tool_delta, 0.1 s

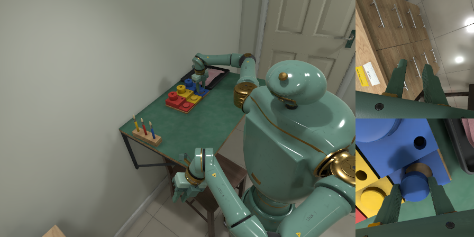R 70 778 1208, 0 100 -1, 79 0 61, 41. L -77 713 383, -49 86 -13, 83 50 22, 25. Base. Camera 1782, -8 65 76, 99 12 0

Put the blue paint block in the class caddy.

R503506507500500500490 L500500500 B500500500
